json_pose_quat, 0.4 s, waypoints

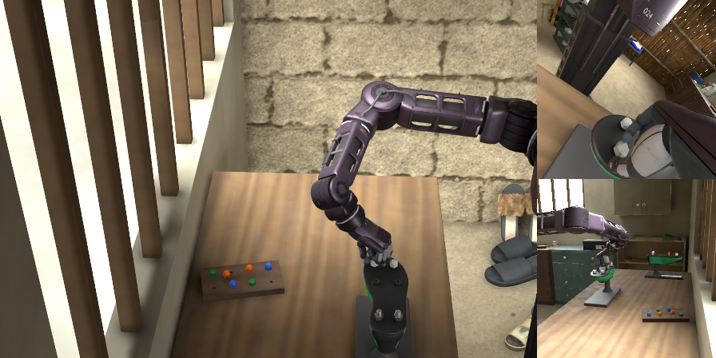R 448 -192 167, 0 0 -100, -65 76 1, 12, tips 13 22 105, 13 57 105, 6 36 62, -8 34 55, -18 33 50. Base. Camera 1427 904 1451, -44 -68 -59, -83 56 -3
{"arm": {"position": [0.448, -0.192, 0.167], "rotation": [0.001, 0.345, -0.939, -0.003], "gripper": 0.012, "thumb": [0.013, 0.022, 0.105], "index": [0.013, 0.057, 0.105], "middle": [0.006, 0.036, 0.062], "ring": [-0.008, 0.034, 0.055], "little": [-0.018, 0.033, 0.050]}, "base": [0.000, 0.000, 0.000]}

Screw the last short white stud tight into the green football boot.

{"arm": {"position": [0.447, -0.190, 0.166], "rotation": [0.003, 0.448, -0.894, -0.002], "gripper": 0.003, "thumb": [0.012, 0.029, 0.105], "index": [0.013, 0.051, 0.106], "middle": [0.006, 0.036, 0.063], "little": [-0.017, 0.033, 0.049]}}
